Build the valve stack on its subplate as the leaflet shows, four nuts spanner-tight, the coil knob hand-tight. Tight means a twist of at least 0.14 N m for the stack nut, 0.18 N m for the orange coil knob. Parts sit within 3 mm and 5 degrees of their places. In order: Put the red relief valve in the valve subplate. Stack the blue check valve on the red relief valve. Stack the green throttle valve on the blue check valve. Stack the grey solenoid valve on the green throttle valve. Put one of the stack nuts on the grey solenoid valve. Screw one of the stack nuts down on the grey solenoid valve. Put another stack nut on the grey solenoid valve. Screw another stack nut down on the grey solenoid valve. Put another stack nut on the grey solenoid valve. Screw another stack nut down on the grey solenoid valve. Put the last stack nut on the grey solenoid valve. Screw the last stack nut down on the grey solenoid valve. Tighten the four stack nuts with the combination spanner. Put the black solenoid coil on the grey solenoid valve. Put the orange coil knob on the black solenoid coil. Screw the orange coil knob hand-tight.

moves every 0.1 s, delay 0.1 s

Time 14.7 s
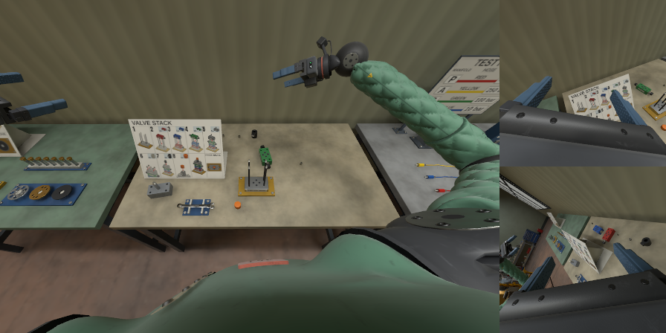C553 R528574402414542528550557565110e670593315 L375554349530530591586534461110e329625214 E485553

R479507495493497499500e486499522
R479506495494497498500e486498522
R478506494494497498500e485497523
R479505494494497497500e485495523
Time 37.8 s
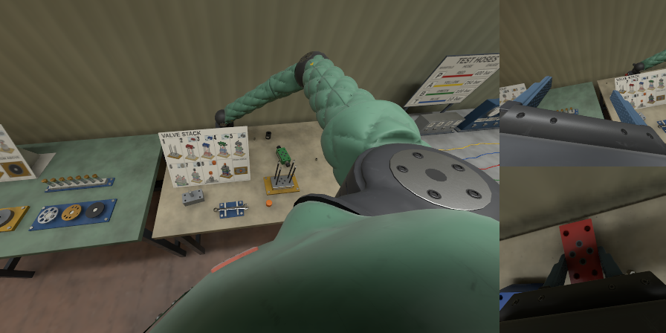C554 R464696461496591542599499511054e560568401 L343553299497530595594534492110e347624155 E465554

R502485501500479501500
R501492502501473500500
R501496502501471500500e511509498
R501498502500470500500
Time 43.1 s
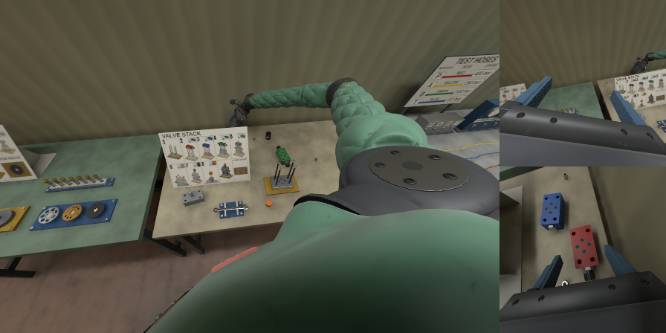C554 R470684464433574491487501599079e591588391 L343553299497530595594534492110e346624156 E465554

R499504499499500517500
R499502499499501511500
hold
R500499498500500502500
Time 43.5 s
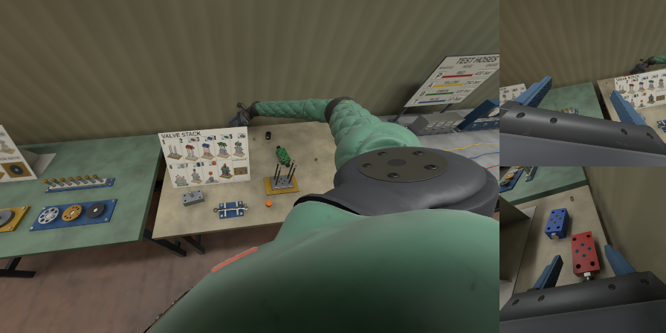C554 R469686464418556490487500599079e593601385 L343553299497530595594534492110e346624155 E465554

hold
hold
hold
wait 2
R495509498
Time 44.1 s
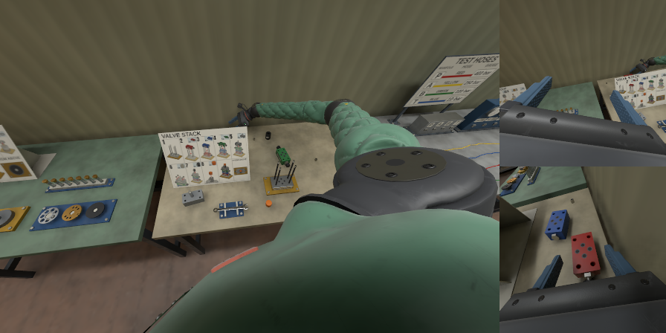C554 R469686464417554489487500599079e593602385 L343553299497530595594534492110e346624156 E465554

R489519498
R486523497
R489520498 L500499499
R492515498e478511501
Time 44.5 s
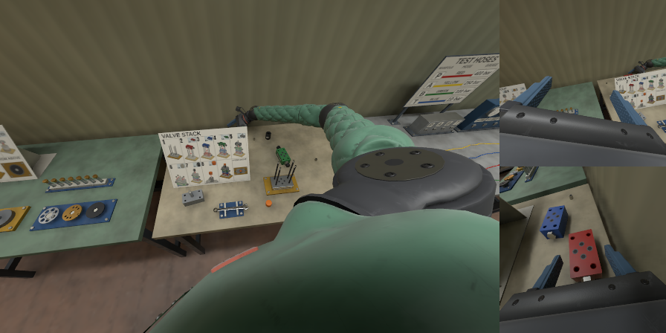C554 R466693464417554489487500599079e588606385 L343553299497530595594534492110e346624156 E465554

R495510498
R497503498
hold
hold
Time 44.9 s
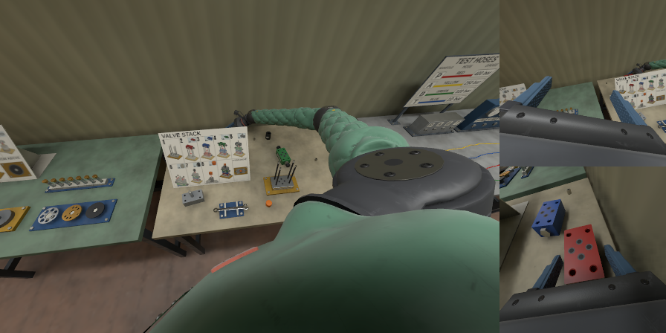C554 R463698463417554489487500599079e584609385 L343553299497530595594534492110e346624156 E465554

hold
R501499500500500500460
R501499500500500500460
R501498499500500500460
R501498499500500500460
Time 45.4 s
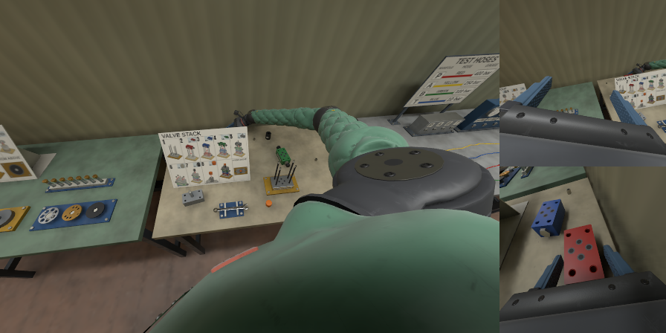C554 R463698463417554489487500599064e584609385 L343553299497530595594534492110e346624156 E465554

R501498499500500500490
R500498499500500500490
R500498499500500500490
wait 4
R503485498
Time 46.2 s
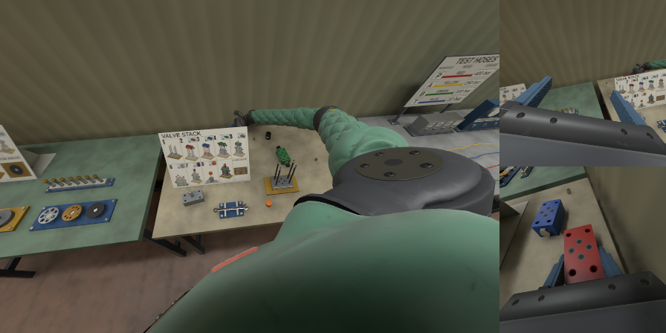C554 R463698463417554489487500599054e584609385 L343553299497530595594534492110e346624156 E465554

R507473495
R518466487
R531467477
R543468470
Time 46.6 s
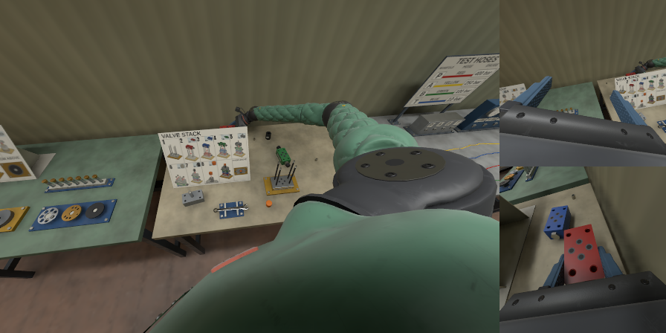C554 R468690459417555490488500599054e592603384 L344553298497530595594534492110e347624155 E465554

R548469466e551475487
R549472465e550474484
R548473465e547474482
R548473464e547473479
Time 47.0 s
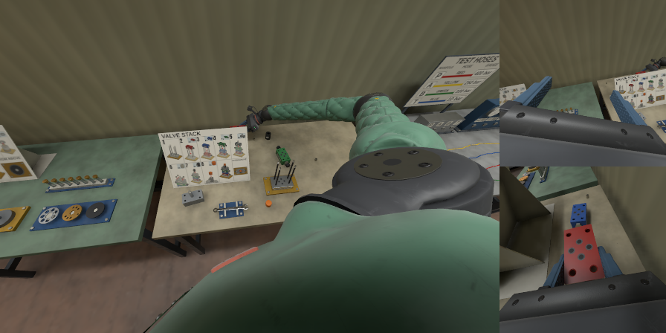C554 R487678446417555490488500599054e615592379 L343553299497530595594534492110e346624156 E465554

R547472464e544472478
R548472464e542470476
R548470464e540466475
R548471464
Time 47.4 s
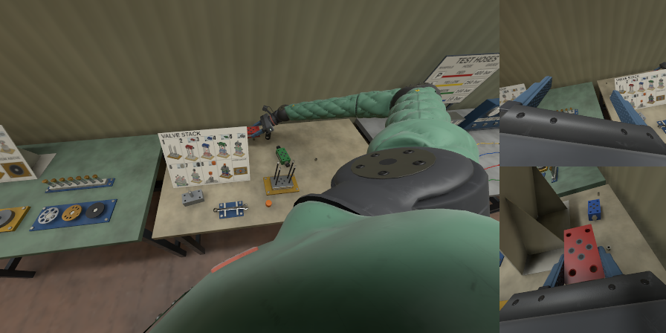C554 R507668431417555490488500599054e636578368 L343553299497530595594534492110e346624156 E465554

R548473464
R548473465
R549472464
R547472465
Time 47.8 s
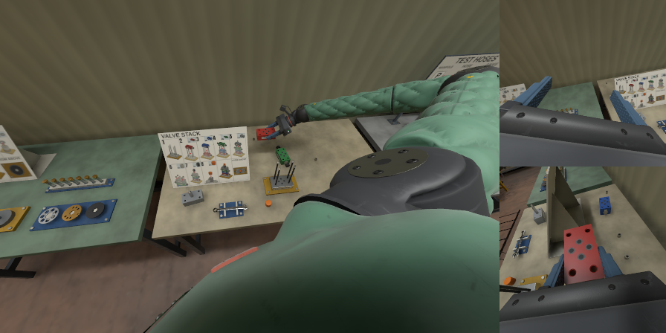C554 R529656415417555490488500599054e655556352 L343553299497530595594534492110e345624156 E465554

R547472465
R546473465
R542475468
R532480476
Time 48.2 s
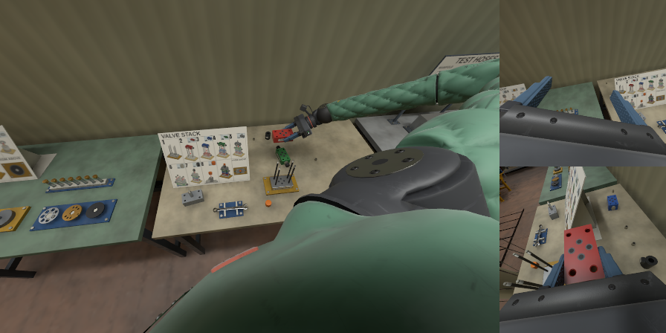C554 R546647403417555490488500599054e663540342 L342553299497530595594534492110e345624156 E465554

R522486484
R510492492
hold
hold
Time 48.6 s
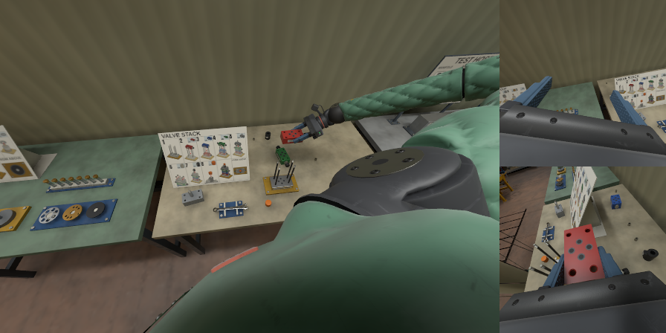C554 R553643398417555489487500599054e666531334 L342553300497530595594534492110e345624157 E465554

hold
hold
hold
hold
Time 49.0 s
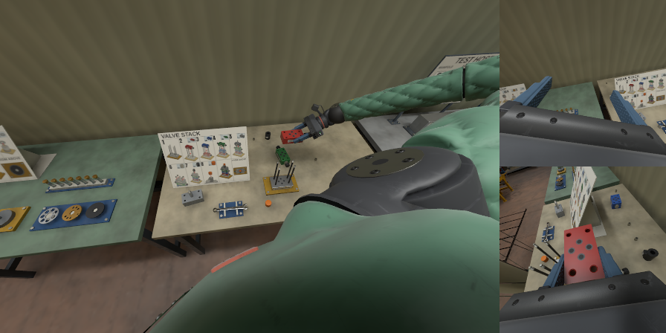C554 R554643397417555489487500599054e666531334 L342553299497530595594534492110e345624156 E465554

hold
hold
R500497499500500501500
hold
hold
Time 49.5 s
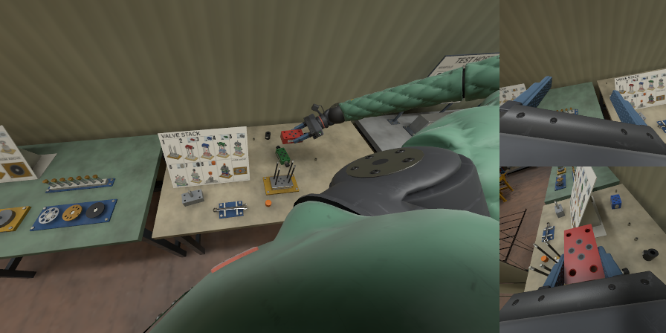C554 R554643397417554489487500599054e666531334 L342553300497530595594534492110e345624157 E465554

hold
hold
R500497498
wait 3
R496497484e502502497
R492498469
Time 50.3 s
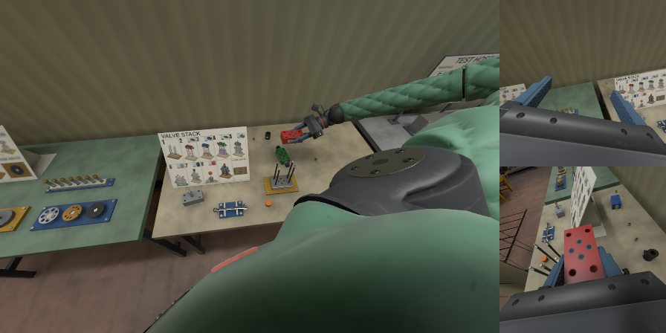C554 R553643397417554489487500599054e667531333 L342553300497530595594534492110e345624156 E465554

R489499458
R489500454
R488499452499500501500
R488499453
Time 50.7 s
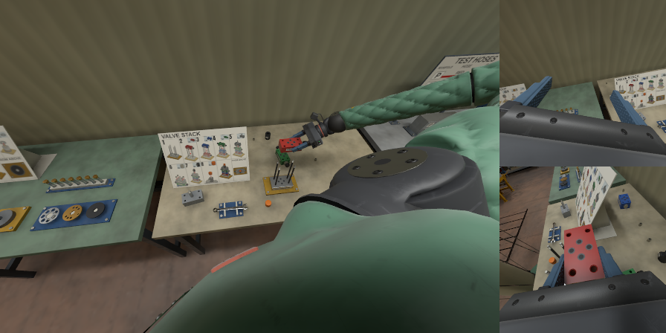C554 R549645380417554490488500599054e668528329 L342553300497530595594534492110e345625157 E465554

R490500462
R493502471
R497506482
R499509492
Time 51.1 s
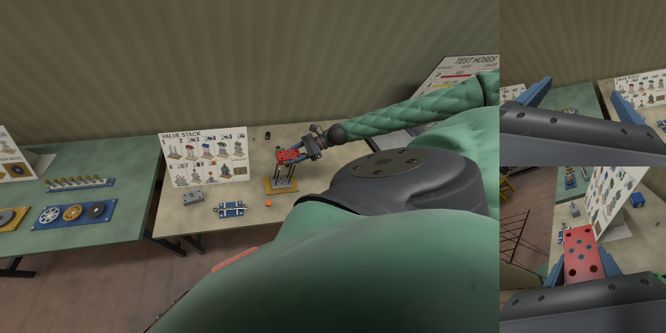C554 R545646367416554489488501599054e669527328 L342553300497530595594534492110e345625157 E465554

R500510497
R500508499
R500507498
R500505498
